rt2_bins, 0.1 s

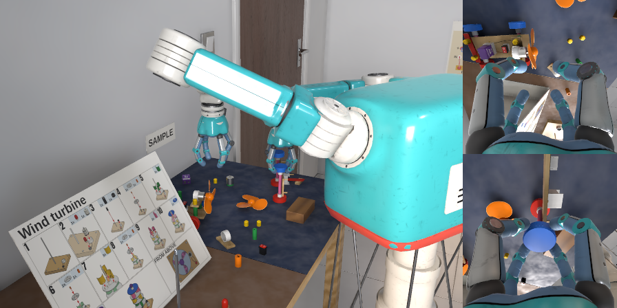R 441 84 112, 0 1 -100, -97 -25 -1, 39, tips 0 -26 122, 26 0 122, 0 26 122, -27 0 122. L 418 322 198, 0 0 -100, 0 -100 0, 49, tips 0 31 123, 31 0 123, 0 -32 123, -31 0 124. Base. Camera -645 873 689, 81 -46 -37, -50 -87 -1

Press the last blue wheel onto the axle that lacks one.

0 128 128 129 128 128 128 172 128 128 128 128 128 128 128 128 128 128 128 128 128 128 128 128 128 128 155 128 128 128 128 128 128 128 128 128 128 128 128 128 128 128
